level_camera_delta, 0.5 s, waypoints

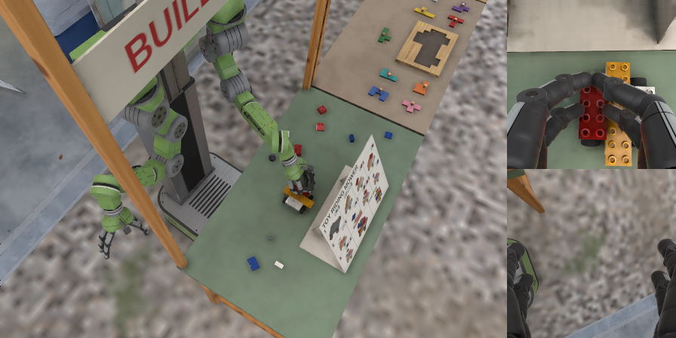R -449 1244 407, -1 94 -35, -73 -24 -63, 126, tips 18 -74 147, 18 74 147, -18 74 147, -18 -74 147. L 206 1315 642, 47 82 -33, -56 -1 -83, 0, tips 18 6 146, 18 -7 146, -18 -15 146, -18 20 146. Base. Camera 1387, 0 87 48, 100 0 0

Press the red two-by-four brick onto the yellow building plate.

R500500500500500500500 L500521503501500500500t500498499i500503498m500506499r500493499 B500500500
